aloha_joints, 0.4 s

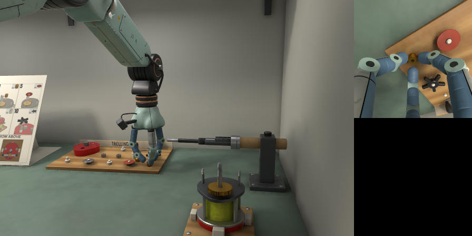R joints -7 54 60 -1 57 -40, 627 77 35, 0 1 -100, 68 73 1, 19, tips 0 -17 147, 15 9 147, -15 9 146. Torso joints 248. Base. Camera -31 -373 309, 86 47 -20, 47 -88 -3
[-0.115, 0.951, 1.039, -0.014, 0.988, -0.697, 0.13, 0.000, -0.017, 0.147, 0.015, 0.009, 0.147, -0.015, 0.009, 0.146, 0.248, 0.000, 0.000, 0.000]

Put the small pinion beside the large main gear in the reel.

[-0.115, 0.960, 1.037, -0.014, 0.981, -0.697, 0.13, 0.000, -0.017, 0.147, 0.015, 0.009, 0.147, -0.015, 0.009, 0.147, 0.248, 0.000, 0.000, 0.000]
